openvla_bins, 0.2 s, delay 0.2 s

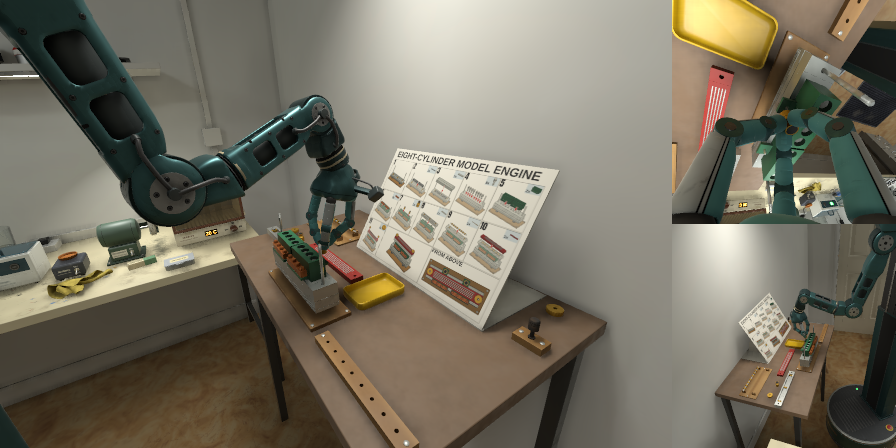R -20 34 630, -17 95 26, -90 -4 -44, 6, tips 0 -6 148, 12 7 153, -12 7 152. Base. Camera 395, -7 -93 -37

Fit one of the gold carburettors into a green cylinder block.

126 130 128 126 123 127 0 128 128 128 128 128 128 128 128 128 128 128 128
